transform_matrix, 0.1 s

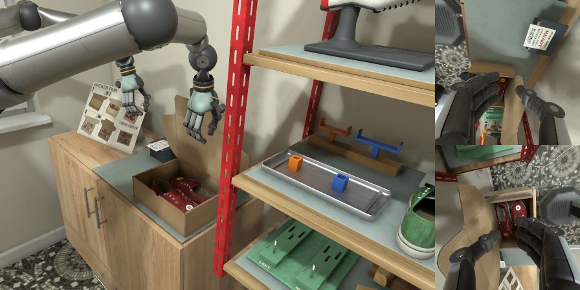R 590 -351 363, 12 2 -99, -98 13 -11, 28, tips 0 -24 144, 23 22 147, 0 22 146, -23 22 146. L 660 62 306, 11 -30 -95, 99 7 9, 27, tips 0 23 145, 23 -22 146, 0 -22 146, -23 -22 146. Base. Camera -59 -926 755, 70 56 -44, 65 -76 6
right matrix: -0.127 -0.985 0.118 0.590 -0.991 0.131 0.024 -0.351 -0.039 -0.114 -0.993 0.363; gripper: 0.028; thumb: 0.000 -0.024 0.144; index: 0.023 0.022 0.147; middle: 0.000 0.022 0.146; ring: -0.023 0.022 0.146
left matrix: -0.045 0.993 0.106 0.660 0.952 0.075 -0.296 0.062 -0.302 0.088 -0.949 0.306; gripper: 0.027; thumb: 0.000 0.023 0.145; index: 0.023 -0.022 0.146; middle: 0.000 -0.022 0.146; ring: -0.023 -0.022 0.146
base: 0.000 0.000 0.000

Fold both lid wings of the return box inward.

right matrix: -0.255 -0.958 0.130 0.635 -0.965 0.260 0.023 -0.385 -0.056 -0.120 -0.991 0.374; index: 0.023 0.022 0.146
left matrix: 0.020 0.994 0.105 0.690 0.934 0.019 -0.357 0.039 -0.357 0.106 -0.928 0.318; index: 0.023 -0.021 0.146; middle: 0.000 -0.021 0.146; ring: -0.023 -0.021 0.146
